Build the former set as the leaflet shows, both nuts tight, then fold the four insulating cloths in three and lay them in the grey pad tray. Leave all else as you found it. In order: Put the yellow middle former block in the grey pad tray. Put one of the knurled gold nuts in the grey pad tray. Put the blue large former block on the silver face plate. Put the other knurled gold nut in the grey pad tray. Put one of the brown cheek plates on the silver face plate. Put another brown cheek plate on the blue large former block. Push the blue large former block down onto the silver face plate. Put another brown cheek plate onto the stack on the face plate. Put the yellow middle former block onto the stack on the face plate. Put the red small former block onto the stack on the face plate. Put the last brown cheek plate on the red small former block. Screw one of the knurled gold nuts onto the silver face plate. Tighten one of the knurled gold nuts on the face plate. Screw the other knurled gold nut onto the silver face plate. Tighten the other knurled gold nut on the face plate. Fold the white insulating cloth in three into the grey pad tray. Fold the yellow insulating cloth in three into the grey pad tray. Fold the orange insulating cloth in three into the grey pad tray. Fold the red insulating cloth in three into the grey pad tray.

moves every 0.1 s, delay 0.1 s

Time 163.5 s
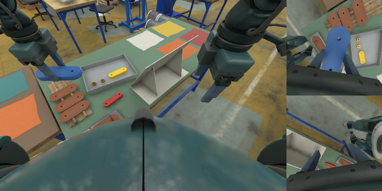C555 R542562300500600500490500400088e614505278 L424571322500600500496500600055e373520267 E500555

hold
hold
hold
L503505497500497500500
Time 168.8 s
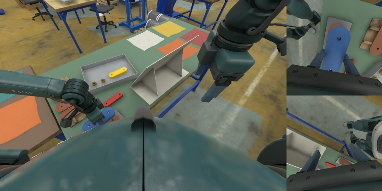C555 R542562300500600500490500400088e614505278 L449621298500600500433500574055e383534286 E500555

hold
hold
L500505500
L500509500
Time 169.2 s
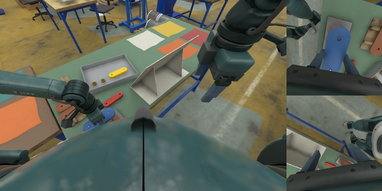C555 R542562300500600500490500400088e614505278 L449622298500600500433500574055e383535286 E500555

L500515500
L500521500
L500528500
L500531500
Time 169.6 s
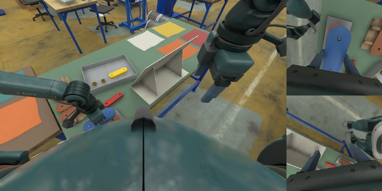C555 R542562300500600501490501400088e614505279 L449623299499600501433499574056e383535287 E500555

L499531499e502523501
L499531499
L498531498
L498530498
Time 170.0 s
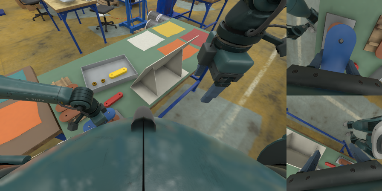C555 R542562300500600501490501400088e614505279 L450631299500600501433499574056e384541288 E500555

L500500501500500500500
R499500501
hold
L500500501
